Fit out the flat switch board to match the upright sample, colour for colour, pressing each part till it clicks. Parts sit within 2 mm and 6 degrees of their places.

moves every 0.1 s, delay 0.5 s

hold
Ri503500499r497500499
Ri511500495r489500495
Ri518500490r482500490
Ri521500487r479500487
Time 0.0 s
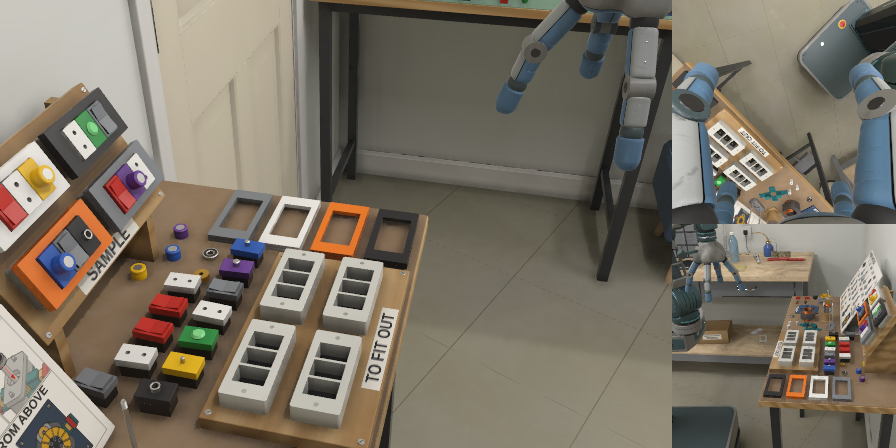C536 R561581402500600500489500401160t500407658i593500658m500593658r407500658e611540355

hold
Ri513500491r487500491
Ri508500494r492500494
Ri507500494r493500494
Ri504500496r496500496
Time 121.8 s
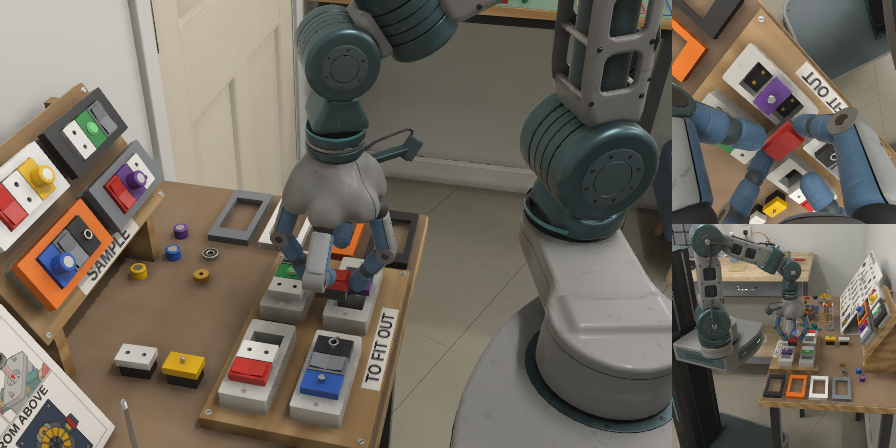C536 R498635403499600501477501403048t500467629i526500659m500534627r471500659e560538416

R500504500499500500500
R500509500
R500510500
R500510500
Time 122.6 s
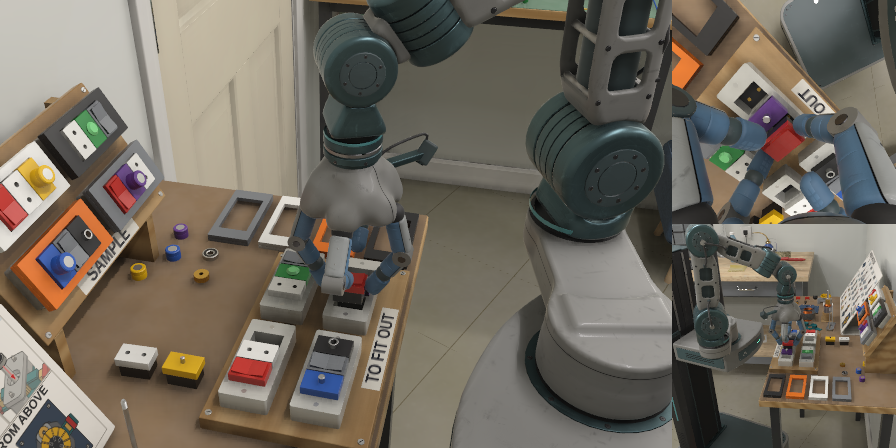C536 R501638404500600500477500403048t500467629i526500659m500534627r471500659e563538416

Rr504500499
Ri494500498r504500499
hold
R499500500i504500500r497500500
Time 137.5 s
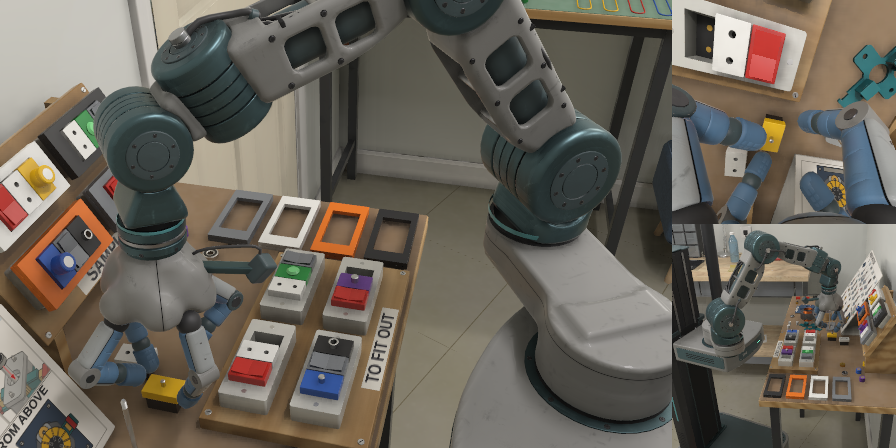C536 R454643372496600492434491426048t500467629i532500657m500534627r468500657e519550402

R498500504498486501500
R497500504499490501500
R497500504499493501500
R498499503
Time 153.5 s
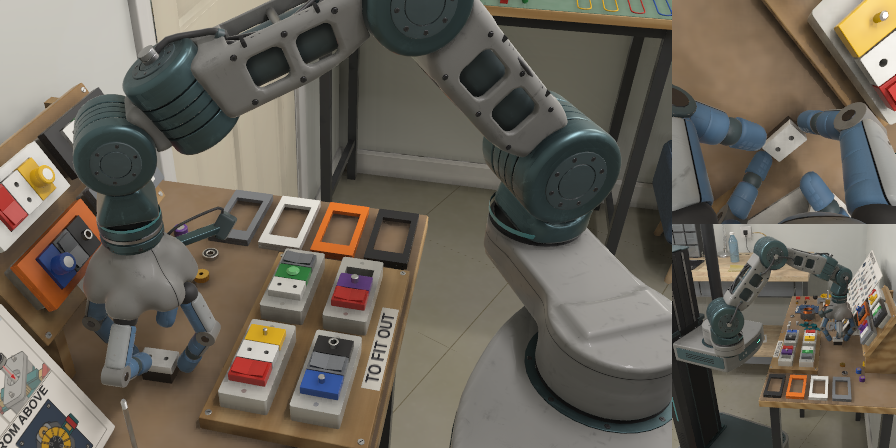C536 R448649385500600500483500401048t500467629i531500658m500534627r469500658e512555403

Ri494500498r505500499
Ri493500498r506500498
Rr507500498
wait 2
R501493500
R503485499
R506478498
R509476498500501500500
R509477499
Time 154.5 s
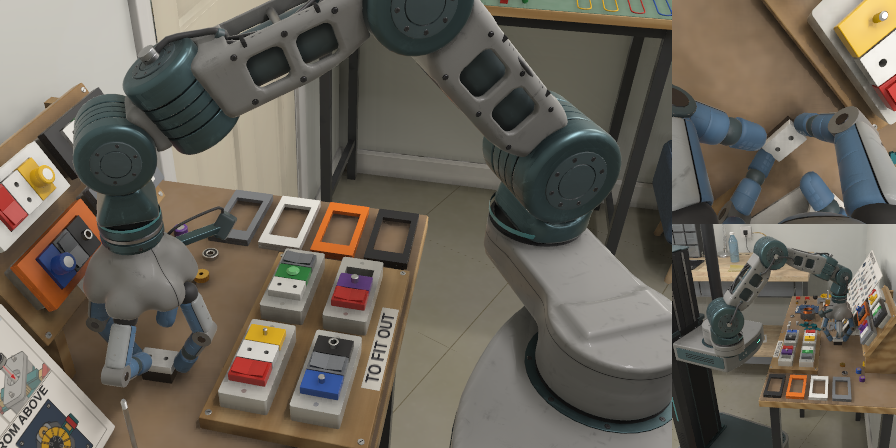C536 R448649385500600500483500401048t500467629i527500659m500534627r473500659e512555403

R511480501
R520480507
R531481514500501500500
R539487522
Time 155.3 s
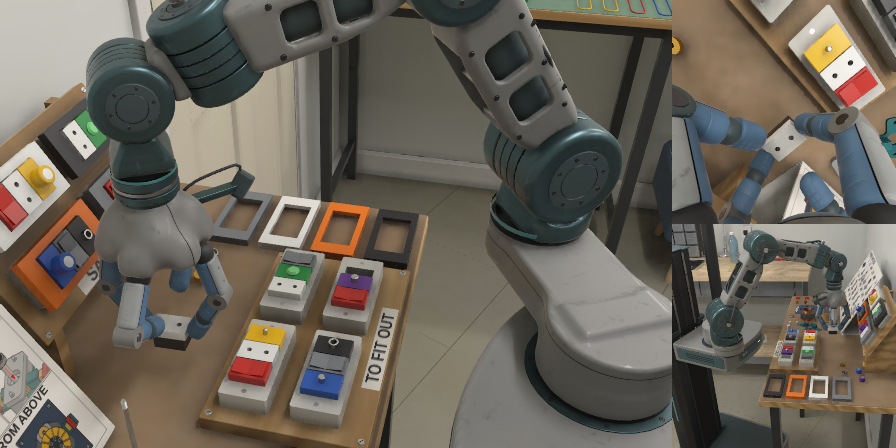C536 R455635385500600500482500402048t500467629i527500659m500534627r473500659e521548405

R543499530500501499500
R543499530500502499500
R543500529
R538503526
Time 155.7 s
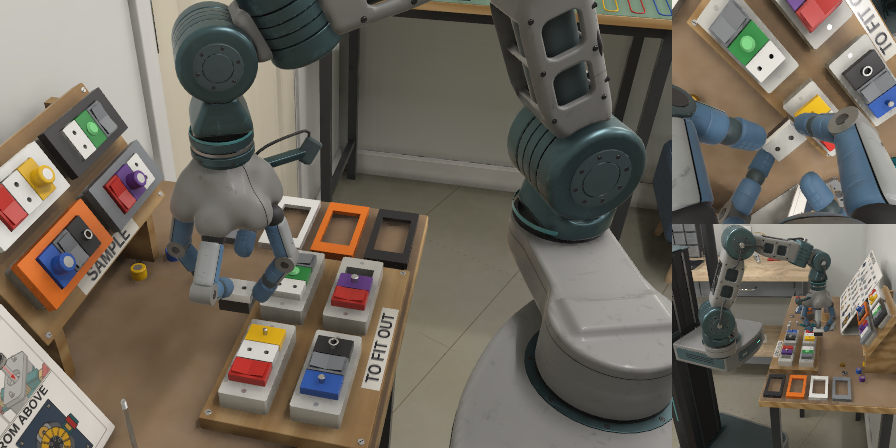C536 R472631396499600500481500402048t500467629i527500659m500534627r473500659e539542411

R530506521
R518510513
R508511506
R502507501
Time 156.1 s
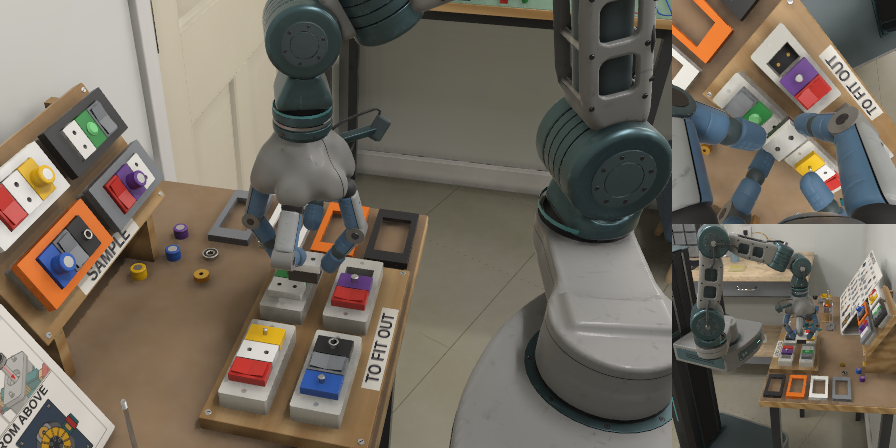C536 R491631408499600500479500402048t500467629i527500659m500534627r473500659e557539415

R501502500
hold
hold
R499500500
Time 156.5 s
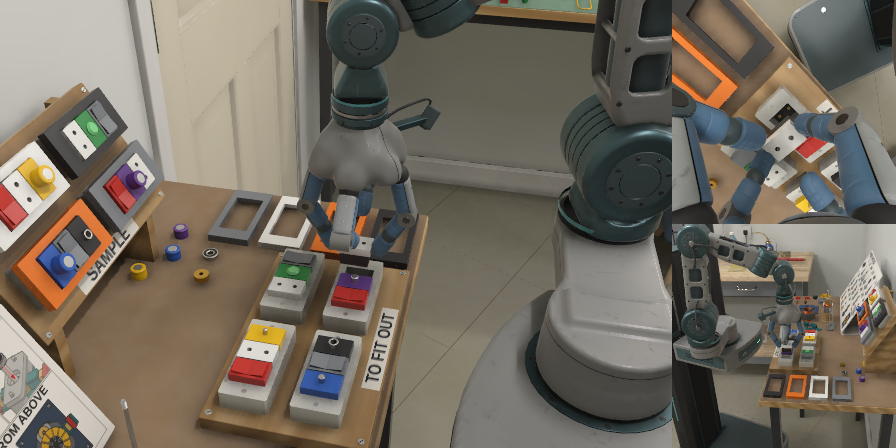C536 R503633417500600500478500402048t500467629i527500659m500534627r473500659e569538416

hold
hold
R500504500
R500509500
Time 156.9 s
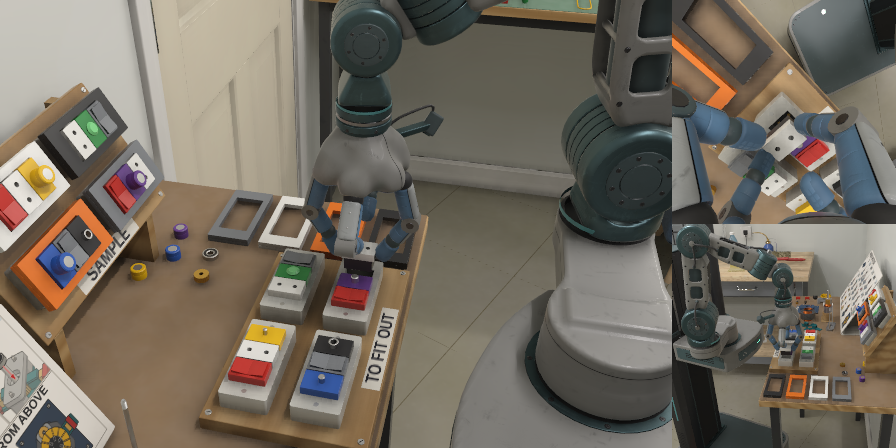C536 R504635417500600500478500402048t500467629i527500659m500534627r473500659e569538416

R500511500
R500510500
R500510500
R500510500
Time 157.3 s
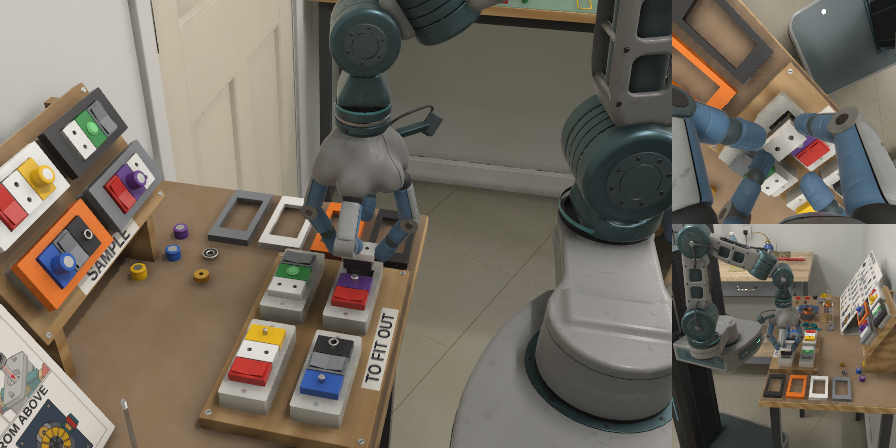C536 R504635417500600500478500402048t500467629i527500659m500534627r473500659e568538416

R500507500
hold
hold
Ri503500500r497500500
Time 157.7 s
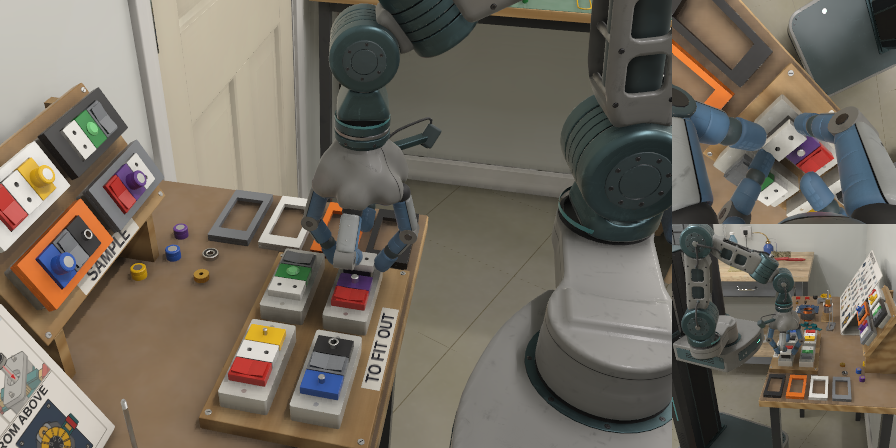C536 R504640417500600500478500402048t500467629i527500659m500534627r473500659e566538416

hold
hold
R500501500i503500500r497500500
hold
Ri503500499r497500499
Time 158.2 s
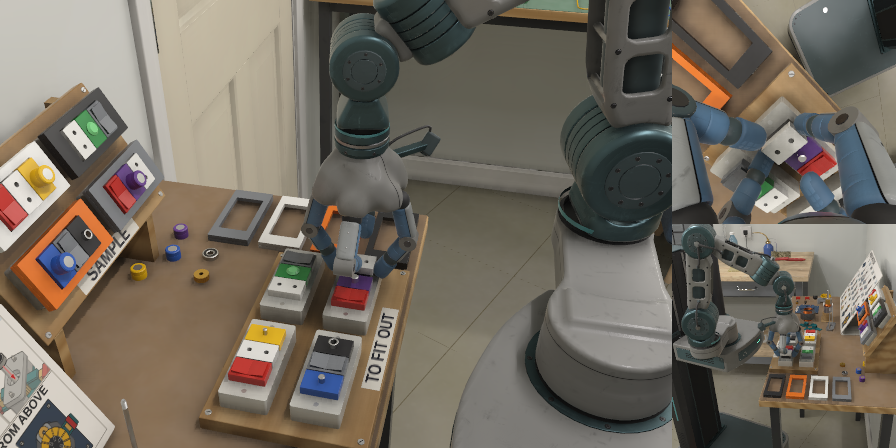C536 R504642417500600500478500402048t500467629i527500659m500534627r473500659e565538416

Ri503500499r497500499
hold
Ri500500499r500500499
hold
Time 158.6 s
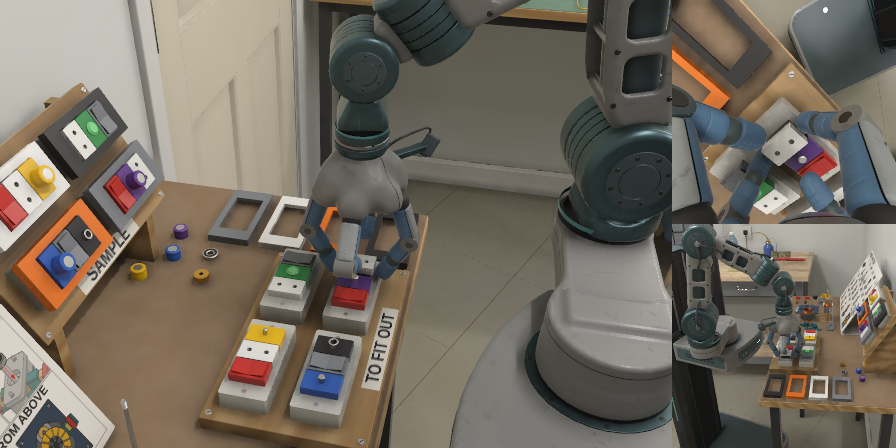C536 R504642417500600500478500402048t500467629i531500659m500534627r469500659e565538416

hold
R500489500
R502480499
R512484497
R521495495e523499494
R520501496
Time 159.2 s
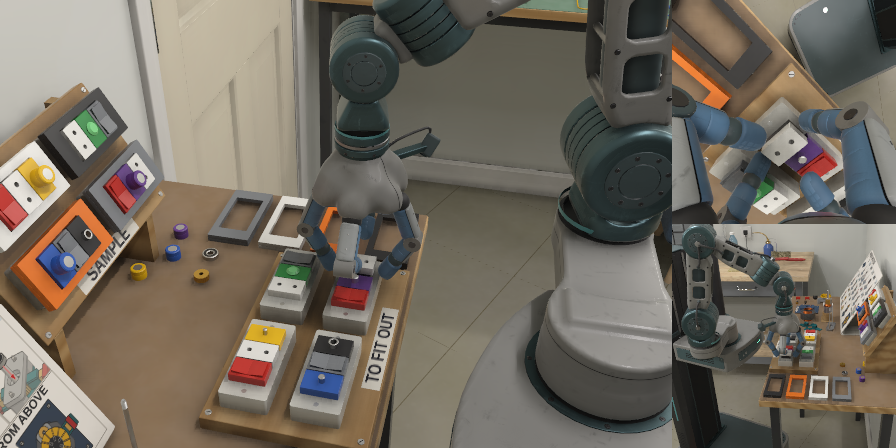C536 R504642417500600500478500402048t500467629i533500658m500534627r467500658e565538416

R514503496
R505508498
R501514500
R500516500r499500500
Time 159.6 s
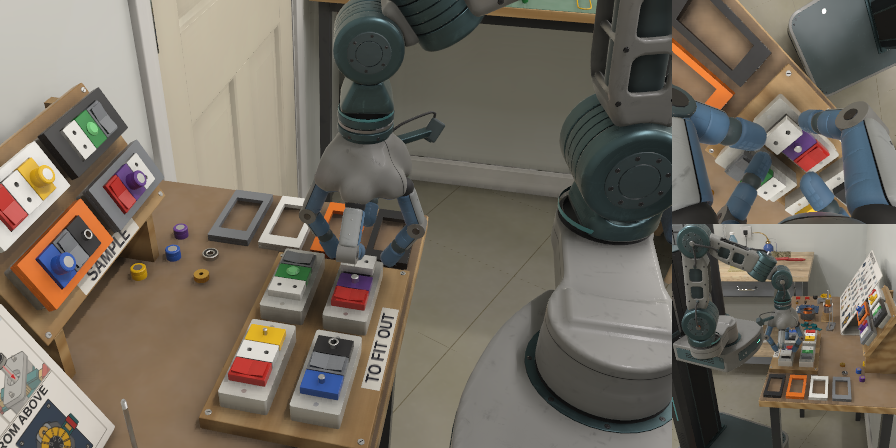C536 R506637417500600500478500402048t500467629i533500658m500534627r467500658e570538416

R500516500r497500501
R500512500r494500503
R503510500r494500504
Rr495500504
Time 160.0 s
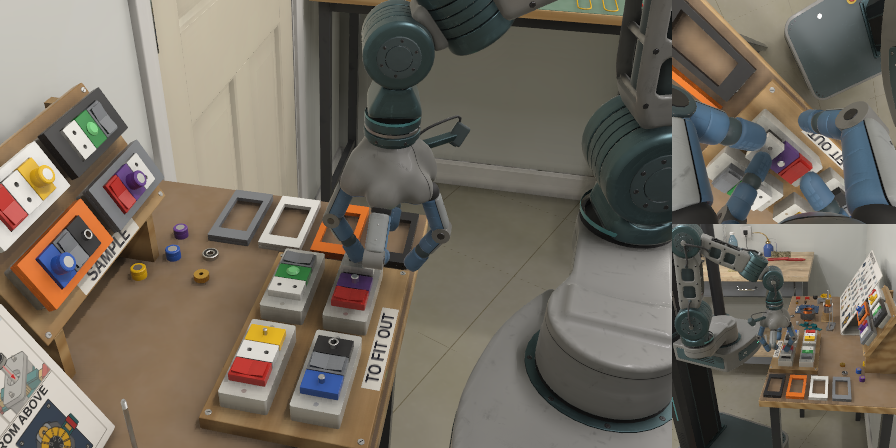C536 R512638415500600500478500402048t500467629i533500658m500534627r468500657e575538415

Rr496500504
hold
R503505500r496500503
R503497499
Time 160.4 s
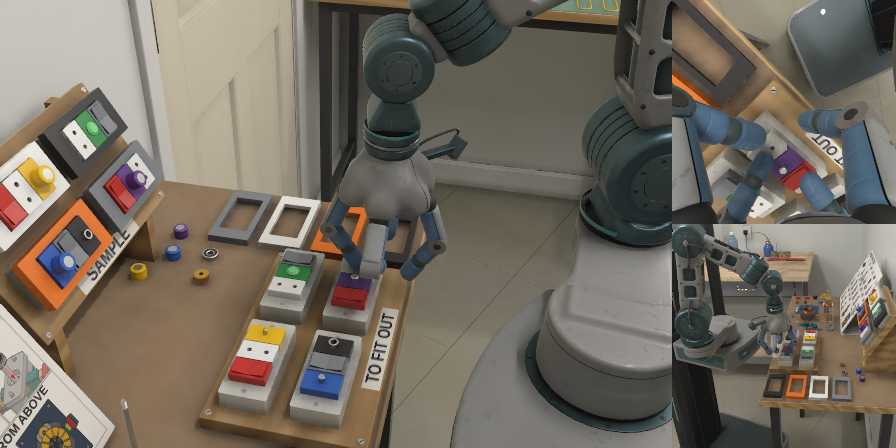C536 R511641416498600501478500403048t500467629i533500658m500534627r472500654e573538415

R502492500r496500503
R501489500r496500503
R500491500
Rr499500500
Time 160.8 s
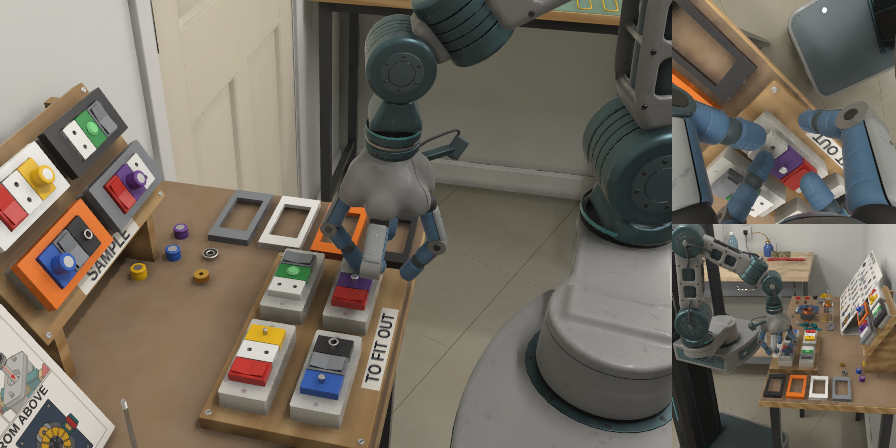C536 R511641416497600501478500402048t500467629i533500658m500534627r472500654e573538415

Rr501500499
R500500500500501500500
hold
hold
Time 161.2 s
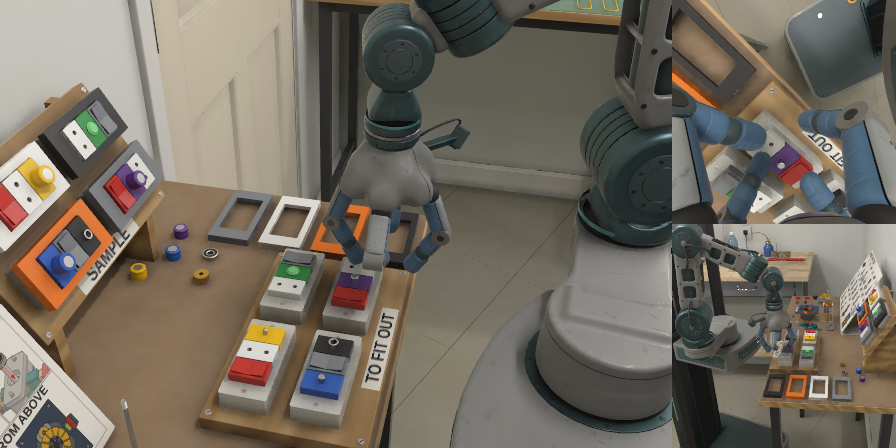C536 R512638415500600500478500402048t500467629i533500658m500534627r467500658e575538415

Ri510500500r490500500
hold
Rr491500500
hold
